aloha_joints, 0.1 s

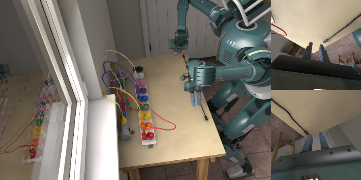R joints 116 57 -130 136 -102 95 -1, 317 -317 88, 3 -48 -88, 97 -18 14, 24. L joints 111 22 -120 127 -84 93 29, 314 176 93, 4 53 -85, -93 -29 -23, 24. Torso joints 300. Base. Camera 601 1213 1182, 1 -74 -67, -99 9 -11
[1.944, 0.383, -2.098, 2.225, -1.465, 1.625, 0.509, 0.22, 2.028, 0.988, -2.269, 2.379, -1.776, 1.661, -0.012, 0.22, 0.300, 0.000, 0.000, 0.000]

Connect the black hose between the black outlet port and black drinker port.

[1.927, 0.354, -2.123, 2.276, -1.433, 1.666, 0.465, 0.22, 2.027, 1.007, -2.334, 2.457, -1.825, 1.749, -0.029, 0.22, 0.300, 0.000, 0.000, 0.000]
